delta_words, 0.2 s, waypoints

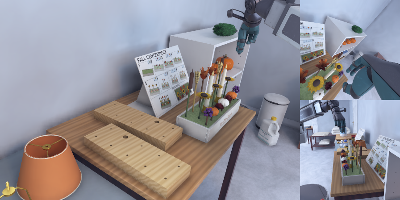R 407 227 1060, -1 100 1, 33 -1 94, 28, tips 15 26 122, 24 69 123, 6 69 123, -9 31 78, -18 32 70. Base. Camera 579, 4 42 90, 100 -9 0

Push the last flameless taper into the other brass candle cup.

R right 8 up 7 near 26 tipaway 0 open 1t500500500i500501500r500500499l500500501 B500500500
